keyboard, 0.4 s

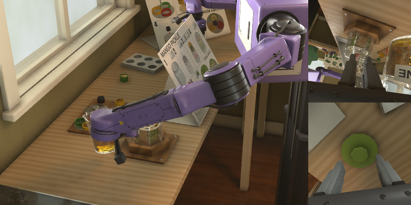R 153 854 2062, 0 100 0, -67 0 74, 64. L -86 800 1284, 28 57 77, -96 11 26, 18. Base. Camera 944, -1 48 88, 100 3 0

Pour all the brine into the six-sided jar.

L> d74 r3 s23 k2 e17 l2 x18
